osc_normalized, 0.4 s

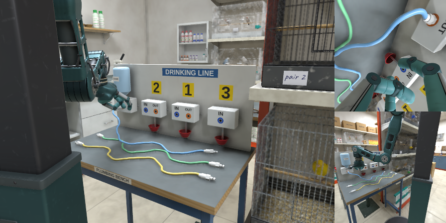R 498 29 1003, 56 -40 -73, 58 -43 69, 37, tips 0 30 107, 22 13 152, -22 13 152. Base. Camera -443 -371 1236, 95 21 -24, 21 -98 -2

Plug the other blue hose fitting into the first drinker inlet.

[-0.228, -0.522, -0.134, 0.002, 0.004, -0.297, 0.49, 0.000, 0.000, 0.000, 0.000, 0.000, 0.000, 0.000, 0.000, 0.000, 0.000, 0.000, 0.000]
